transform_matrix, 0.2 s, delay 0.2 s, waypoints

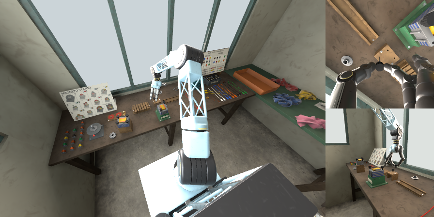R 845 -148 141, 0 -1 -100, -67 74 -1, 19, tips 0 -22 175, 30 95 176, 0 20 177, -30 105 172. Camera 11 171 925, 59 -27 -76, -42 -91 0
matrix: -0.739 -0.674 0.003 0.845 -0.674 0.739 -0.006 -0.148 0.002 -0.007 -1.000 0.141; gripper: 0.019; thumb: 0.000 -0.022 0.175; index: 0.030 0.095 0.176; middle: 0.000 0.020 0.177; ring: -0.030 0.105 0.172

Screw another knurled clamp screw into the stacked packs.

matrix: -0.748 -0.664 -0.004 0.819 -0.664 0.748 0.002 -0.144 0.002 0.004 -1.000 0.211; gripper: 0.004; thumb: 0.000 -0.013 0.172; index: 0.030 0.095 0.177; middle: 0.000 0.005 0.172; ring: -0.030 0.108 0.170
